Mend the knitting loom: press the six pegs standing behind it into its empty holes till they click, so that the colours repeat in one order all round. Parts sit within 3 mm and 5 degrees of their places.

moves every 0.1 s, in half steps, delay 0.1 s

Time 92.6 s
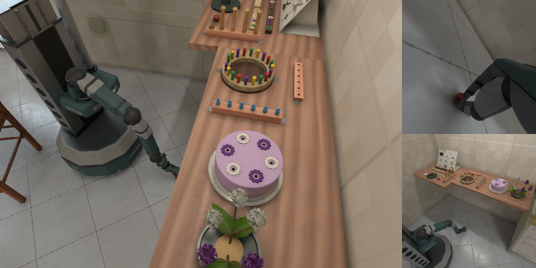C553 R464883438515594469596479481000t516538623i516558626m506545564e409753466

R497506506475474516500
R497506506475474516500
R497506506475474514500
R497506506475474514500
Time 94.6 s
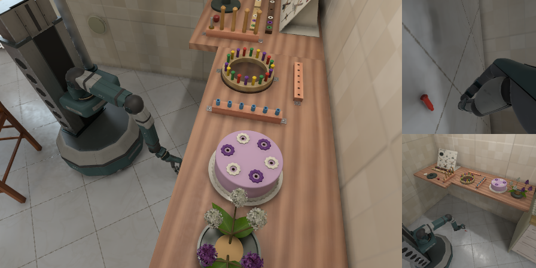C553 R464862439514582445598495518000t514540624i517551625m506544573e416731466

R498526498490494500500t501489500i498516501m500500501
R496540497484490501500t501488500i498517500m500500501
R495548495480486500500i499510499
R496552497480486500500
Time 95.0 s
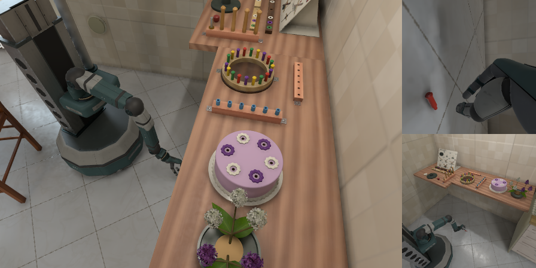C553 R464867439517578440597496523007t515531624i515563626m506544574e415737466

R496552497484490501500
R498550498490494500500
R498544498
R500538500
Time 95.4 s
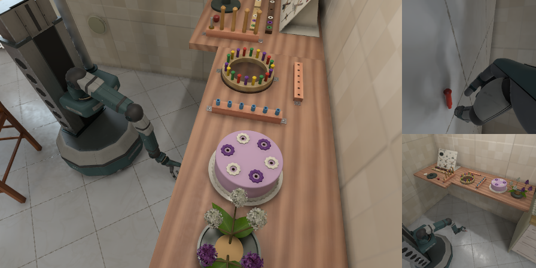C553 R463877438522571433595500530013t515527624i515566625m506544574e411750468

R500526500
R502516502
R502508502
hold
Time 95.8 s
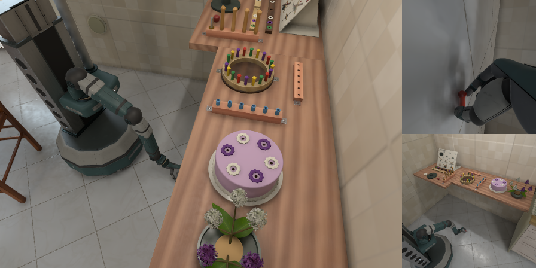C553 R463883437522571433595500531013t515527624i515567625m506544574e408757469

R500502500
hold
Rt500502500i500498500
Rt500505500i500496500
Ri500496500
Rt501505500i501495500
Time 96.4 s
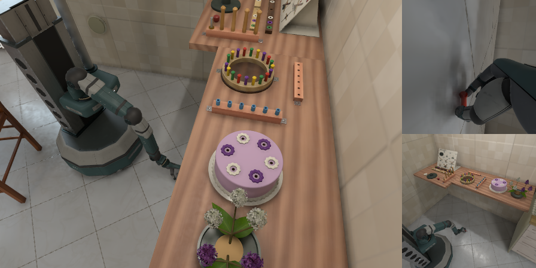C553 R463884437522571433595500531009t514530624i515564625m506544574e408758469

Rt501504500i501495500
Rt501504500i501494500
Rt500504500i500493500
Rt500504500i501492499
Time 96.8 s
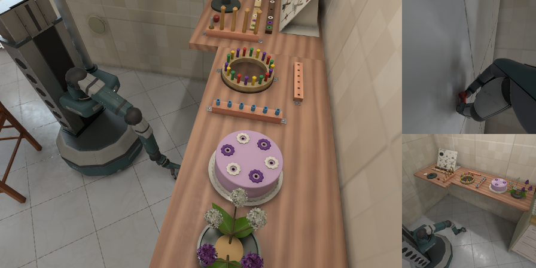C553 R463884437522571433595499531004t515534624i515562626m506544574e408758469

Rt500504500i501491499
Rt500501500i501493499
Rt500504498i501492497m500500499
Rt501509497i502488496m500500497
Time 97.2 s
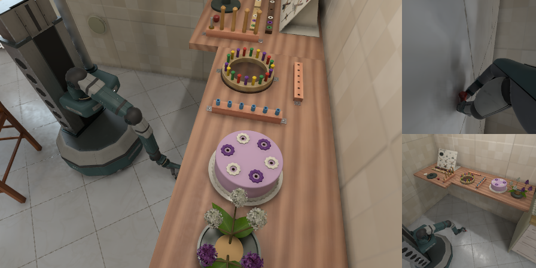C553 R464884438522571433595499531001t515535625i515559627m506544574e408758469

Rt501511496i502487495
Rm500500497
Rt501511497m500500497
Rm500500497
Rm500500497
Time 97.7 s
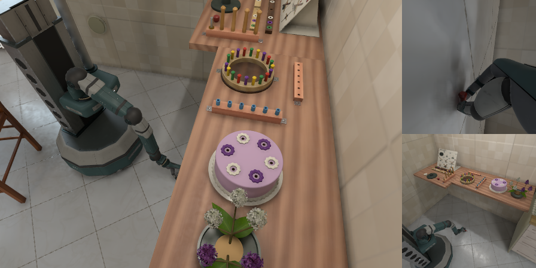C553 R464884438522571433595499531000t515536624i516557626m506544570e408758469

hold
Rm500500497
hold
R498498500t501509497i502489496m500500497
R498490500t501508498i502490497m500500497
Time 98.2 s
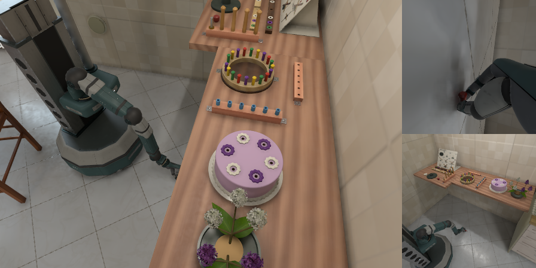C553 R463884438522571433595499531000t515536624i516557626m506544566e408757469

R498480500t501507498
R500472500t501505499i501494499m500501499
R500464500t501505499i500495499m500500502
R500458498t501505498m500500503
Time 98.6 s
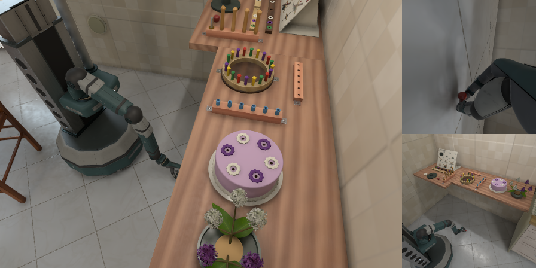C553 R463880438522571433595500531000t515535625i516557626m506544563e410754469

R500460498t501506498m500500503
R500468498m500500502
R500482500
hold
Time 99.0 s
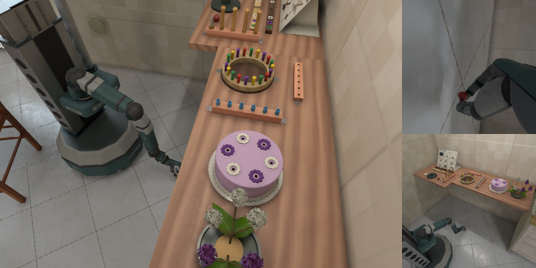C553 R463872438522571433595500531001t516535624i516557626m507544567e413744467

hold
R500488500504502501500
R502470500510506500500
R504444503520514500500
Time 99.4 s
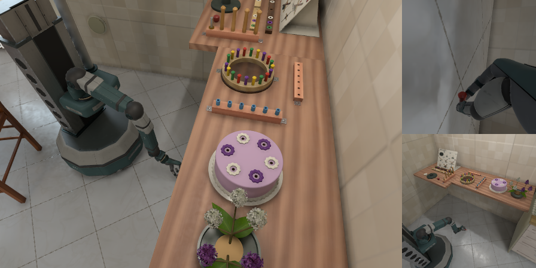C553 R463870438521572434596499530001t516535624i516557626m507544567e414741467

R506424503529520499500
R506412503531522499500
R505412505531524499500
R503412505530524501500i501494498m500500501
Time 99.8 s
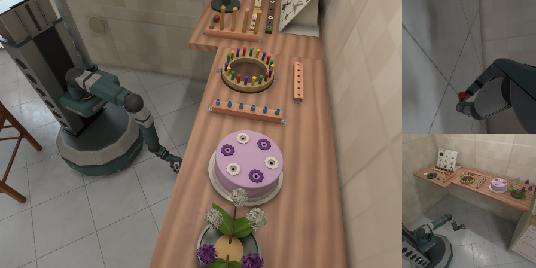C553 R464857439514582445598495518001t516535624i516557626m507544567e416726465

R504412503530526501500t500507498
R504412503530526501500t500508498i501493498m500500499
R506418503528526501500m500500498
R504434503522520500500i501492497
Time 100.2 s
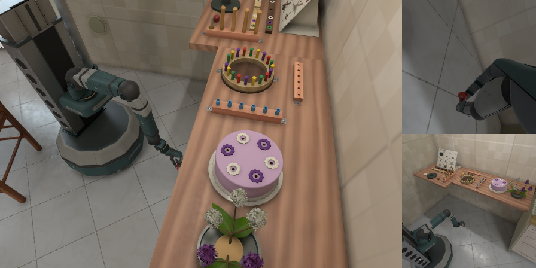C553 R464837441505593465600493496000t515535624i516557626m507544567e414700466

R502454502516514501500t501506498i501494498
R502478500508508501500t501505498i501495498
Rm500500501
R500500500
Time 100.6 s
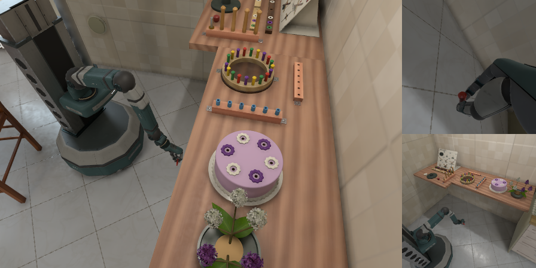C553 R465829442502596474599495486001t516535624i516557626m507544566e413694466

Rm500500502
R500496500
R500480502502504498500
R501458504507510493500
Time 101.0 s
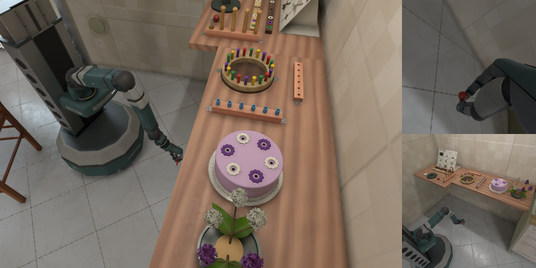C553 R464828442502597474599495486001t516535624i516557626m507544568e412693467

R501426508514518490500
R500400510521524488500
R500386512523528486500
R500386512523528484500
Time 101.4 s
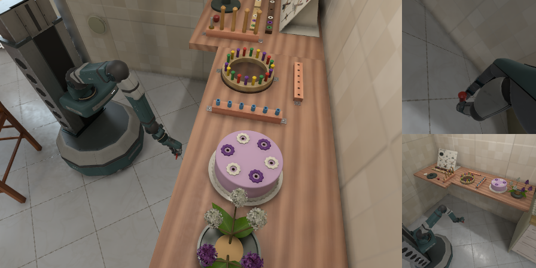C553 R465811444506599484595489471001t516535624i516557626m507544568e408681469

R500384512523528484500t500507499
R498386512523526484500i501494498m500500499
R498386512523526484500t501508498i501493498
R500386512523526484500t501508497m500500498
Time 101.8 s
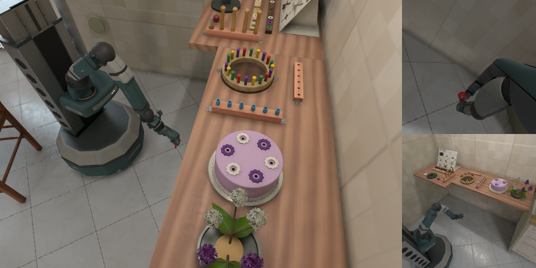C553 R465784448518598500584485448000t515535625i516557626m507544567e393658476

R499386514523526484500m500500498
R499386514523526484500i501492498m500500498
R497386514525524484500t500505499i501494499
R497388514525524486500t500504499m500500501
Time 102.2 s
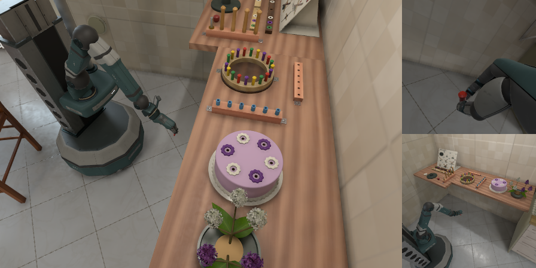C553 R465763450529595511573485433000t516536624i516558626m507544565e382648482

R499388514525524484500t500505499i501495498
R499388514525524484500m500500502
R499388514525524484500
R499386514525522484500
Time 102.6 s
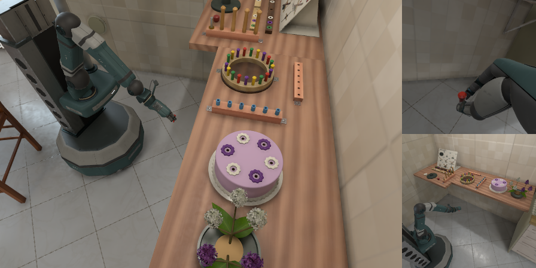C553 R465736454544587523556493418001t515535625i516557626m507544567e362637492

R499388516523520486500
R499390516519516487500
R501406514512508492500
R502424511
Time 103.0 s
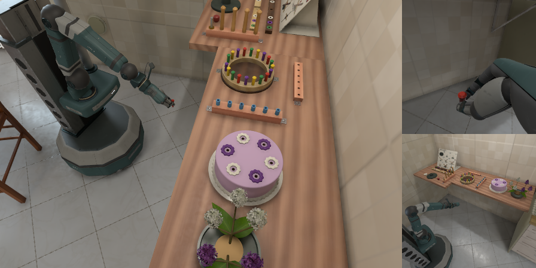C553 R465713457555579528546499411001t515535624i516558626m507544567e348634498

R502448509
R501468504
R502488502
hold
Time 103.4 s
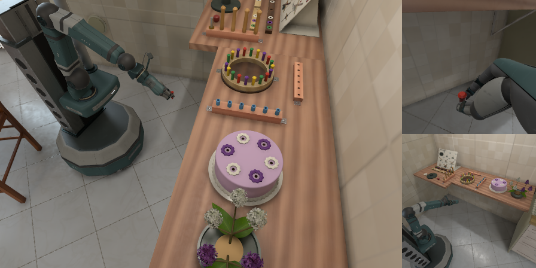C553 R465706458555579529547500412001t515535624i516558626m507544567e345634499

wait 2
R500498500
R500492500e500492500
R500482500e500484500
R500474500e500474500
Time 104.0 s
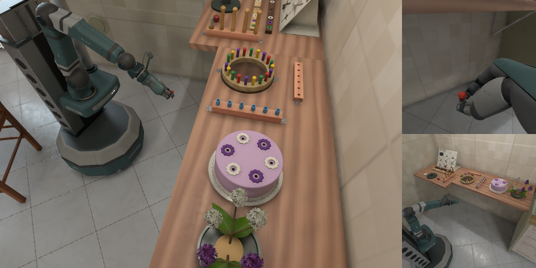C553 R466704459555579529547500412001t515535624i516558626m507544567e345633499

R500468500e500466500
R500460500e500460500
R500454500e500458500
R500446500e496458501
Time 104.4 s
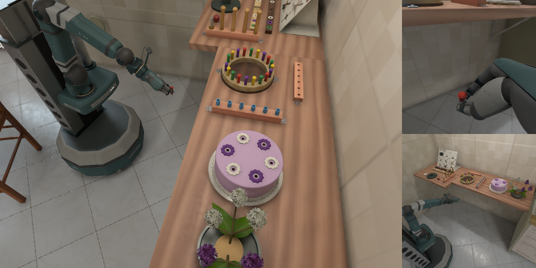C553 R466698459555579529547500412001t515535624i516558626m507544567e345627499

R500450500e498458502
R500456500e500458500
R500460500e500458500
R500460500e500458500
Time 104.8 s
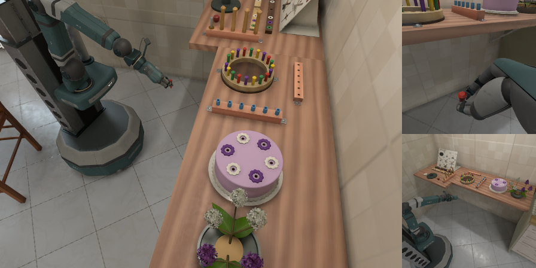C553 R466688458555579529547500412001t515535624i516558626m507544567e344618500

R500460500e500458500
R500462500e502458500
R500458500e500458500
R500458500e500458500
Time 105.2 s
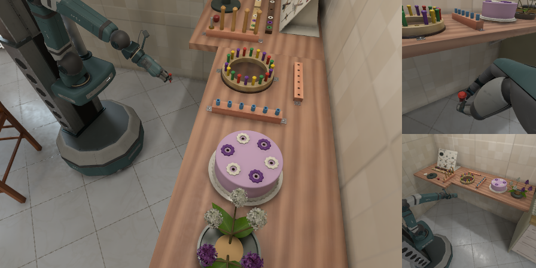C553 R466678458555579529547500412001t515535624i516558626m507544567e345607500

R500458500e500458500
R500458500e500458500
R500458500e500458500
R500458500e500458500
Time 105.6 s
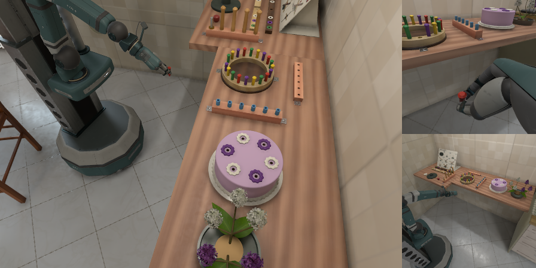C553 R466669458555579529547500412001t515535624i516558626m507544567e345598500

R500460500e500458500
R500458500e500458500
R500458500e500458500
R500456502e500458500
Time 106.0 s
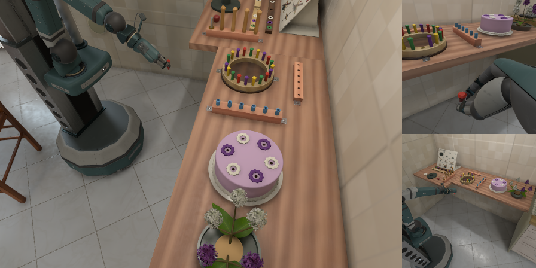C553 R466660458555579529547500412001t515535624i516558626m507544567e345590500

R500458502e500458500
R500458500e500458500
R500460500e500458500
R500458500e500458500
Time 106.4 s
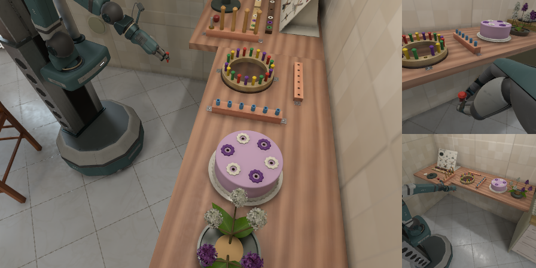C553 R466653459555579529547500412001t515535624i516558626m507544567e344583500

R500460500e500458500
R500458500e500458500
R500456500e500458500
R500458500e500458500
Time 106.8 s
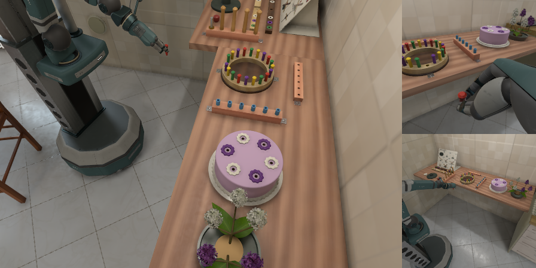C553 R466643459555579529547500412001t515535624i516558626m507544567e344572500

R500460500e502458500
R500462500e502458500
R500464500e502458498
R500470500e504460499
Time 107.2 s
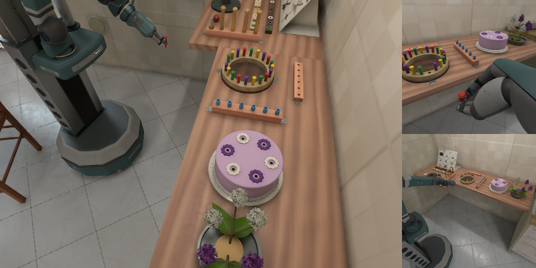C553 R466634459555579529547500412001t515535624i516558626m507544567e345563499

R500480500e502472498
R500488500e500486500
hold
hold
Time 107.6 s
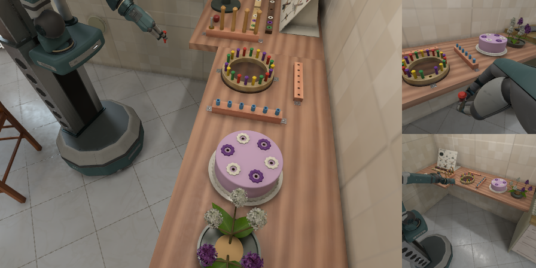C553 R466631459555579529547500412001t515535624i516558626m507544567e345559499

hold
B502500500
B510500500
B522500500
